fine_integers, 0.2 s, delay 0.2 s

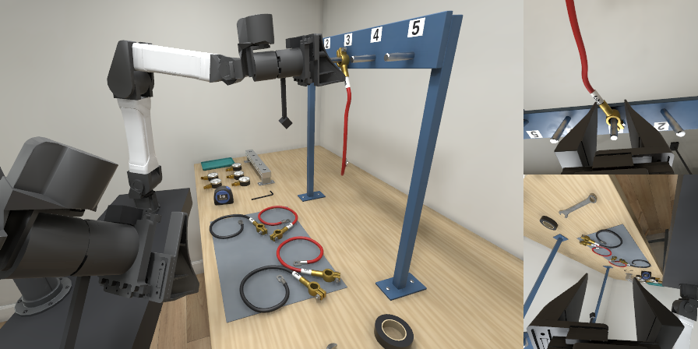R 242 -117 201, 48 61 -63, -85 49 -17, 75. L 593 215 440, 99 14 5, -14 99 2, 45. Camera 361 -406 482, 7 92 -40, 99 -10 -6
24196,-11653,20095,-12173,19250,3639,7500,59287,21519,43958,-852,15246,1279,4487

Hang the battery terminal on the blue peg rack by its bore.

24196,-11652,20097,-12170,19250,3637,7500,52409,20078,43328,-742,15231,1220,4486
